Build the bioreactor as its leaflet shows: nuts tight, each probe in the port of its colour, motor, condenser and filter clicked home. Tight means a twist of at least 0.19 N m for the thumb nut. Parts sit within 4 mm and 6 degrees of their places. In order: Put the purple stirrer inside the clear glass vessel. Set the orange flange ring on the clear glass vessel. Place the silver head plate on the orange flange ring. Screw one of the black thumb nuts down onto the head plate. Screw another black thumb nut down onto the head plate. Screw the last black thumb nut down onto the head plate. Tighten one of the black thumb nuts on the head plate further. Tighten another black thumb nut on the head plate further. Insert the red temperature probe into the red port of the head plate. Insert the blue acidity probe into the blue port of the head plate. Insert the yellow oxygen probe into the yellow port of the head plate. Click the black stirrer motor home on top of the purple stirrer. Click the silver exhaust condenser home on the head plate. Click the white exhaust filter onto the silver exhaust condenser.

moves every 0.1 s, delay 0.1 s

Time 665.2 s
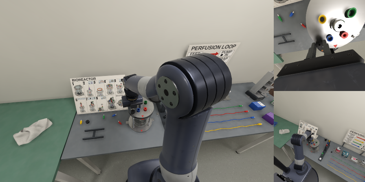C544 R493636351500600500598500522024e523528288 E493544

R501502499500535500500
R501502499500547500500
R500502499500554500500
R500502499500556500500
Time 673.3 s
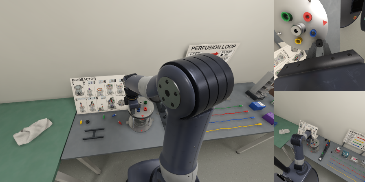C544 R494635351500600500510500400024e523528288 E493544

R500500500500556500500
R501500500500556500500
R501500500500555500500
R501500500500556500500
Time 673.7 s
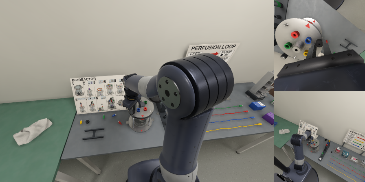C544 R494635351500600500432500426024e523528288 E493544

R501500500500556500500
R501500500500555500500
R501500500500556500500
R501500500500556500500
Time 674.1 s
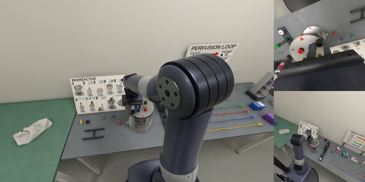C544 R494635351500600500400500500024e523528288 E493544

R501500500500555500500
R501500500500555500500
R501500500500556500500
R501500500500556500500
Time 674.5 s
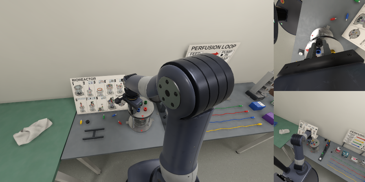C544 R494635351500600500433500575024e523528288 E493544

R501500500500555500500
R501500500500556500500
R501500500500555500500
R501500500500554500500
